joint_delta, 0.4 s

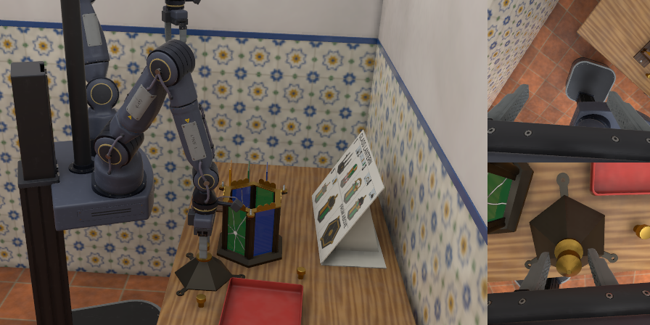R joints 34 23 -13 130 -35 16 10, 255 -397 91, 0 0 -100, -37 -93 0, 52. L joints -7 -5 -10 87 -21 96 7, 341 349 472, 0 0 -100, 22 -98 0, 110. Torso joints 577. Camera -126 -1804 1040, 30 86 -43, 95 -31 4

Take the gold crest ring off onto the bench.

R511438530505528560471500 L500499500500500500500500
